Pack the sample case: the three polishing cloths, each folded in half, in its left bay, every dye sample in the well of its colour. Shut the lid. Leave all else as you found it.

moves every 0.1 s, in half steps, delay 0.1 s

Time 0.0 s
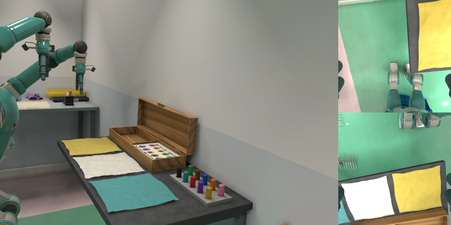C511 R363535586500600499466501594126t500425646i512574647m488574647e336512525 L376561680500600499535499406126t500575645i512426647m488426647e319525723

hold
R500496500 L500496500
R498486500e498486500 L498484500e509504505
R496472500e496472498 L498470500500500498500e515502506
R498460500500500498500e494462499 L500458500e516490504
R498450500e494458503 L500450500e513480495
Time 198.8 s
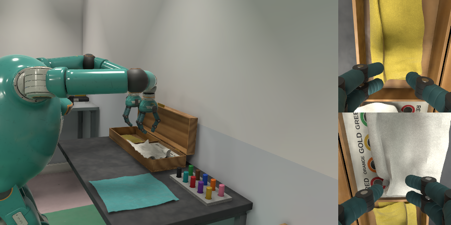C511 R476595609504600502412504452028t500477646i512522646m488522646e467529534 L455595648504600502587495549028t500523645i512478647m488478646e386523678

R470506564500500502500 L471508560500500502500
R468510568500500502500 L470512564500500502500
R466516573500500502500 L468518568498500504500
R468526572500500502500 L468524568
R470532566500500502500 L470528564500500502500
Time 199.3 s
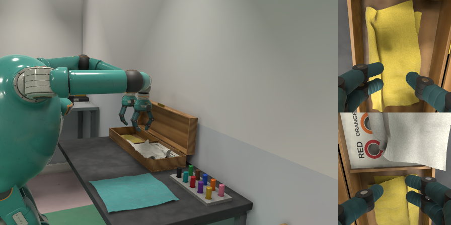C511 R468599627502600501412502452028t500477646i512522646m488522646e460533553 L447600666502600501587498549028t500523645i512478647m488478646e376525686

R478536550500500502500 L477534552500500504500
R485540537500500502500 L485538539
R492548521 L492546523
R497556510 L495552512500500500500
R500558504 L498554504
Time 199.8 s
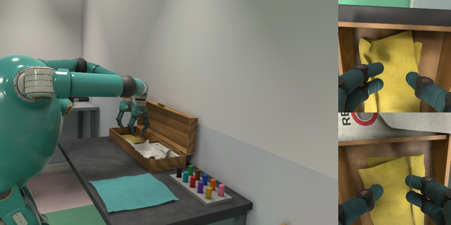C511 R464611636500600500412500452028t500477646i512522646m488522646e454540563 L443611675500600500587500549028t500523645i512478647m488478646e373531689

R502554502500500500500 L502550502e508520497
R502542502 L502540502
R502530500 L502526500
R500512502 L500512500
hold
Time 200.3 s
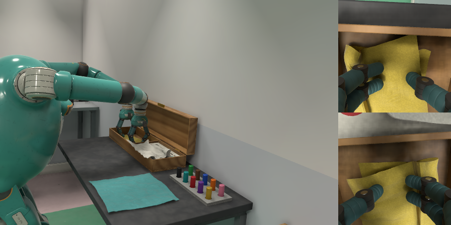C511 R464621637500600500412500452028t500477646i512522646m488522646e452546565 L443620676501600500587499549028t500523645i512478647m488478646e374535688

hold
hold
R500502500 L502502500
R500506500 L502504500
R500506500 L500506500
R500506500 L500506500
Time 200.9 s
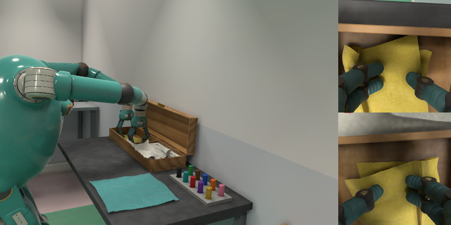C511 R464622637500600500412500452028t500477646i512522646m488522646e452547565 L443621676501600500587499549028t500523645i512478647m488478646e374535688

hold
hold
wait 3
R506502501 L504502500i500499500
R510502503i500501501 L508502503
R510504503 L510502505i500499501
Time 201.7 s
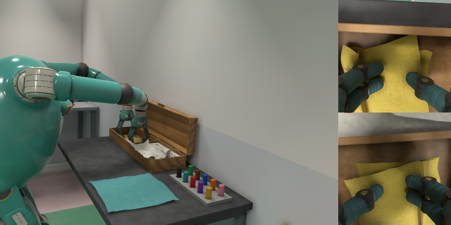C511 R465622637500600500412500452028t500477645i512522646m488522646e451547565 L443621676500600500587500549028t500523645i512478646m488478646e375536688

R510502505 L510502505i500500501
R512504505 L512504505m500499501
R512504505 L512504505
R510504505 L512504505
R512504505 L512504505i500502500m500501499
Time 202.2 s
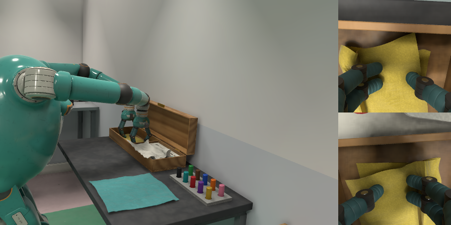C511 R467622638500600500412500452028t500477645i512523647m488522646e450547567 L446621677500600500587500549029t500523645i512477647m488477647e377537686

R512504505i500499500 L512504505
R512504503 L512504505
R512504505 L512504505i500502500
R512504505 L510504505
L506504503i500502500
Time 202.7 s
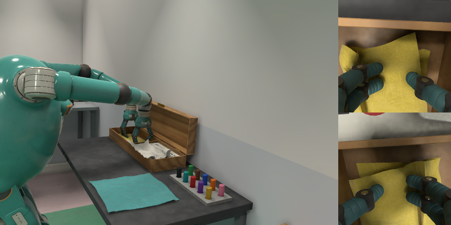C511 R470622639500600500412500452028t500477645i512523647m488522646e448548569 L449621678500600500587500549028t500523645i512478647m488478646e379537685

Li500502500
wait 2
R502498502t500494500i500503499m500504500 L502498502t500504500i500497500m500496500
R502494500t500493500i500504499 L502494502i500496500
R502484500 L500484500i500495500
R500476500t500499500i500502500 L498476500i500497500
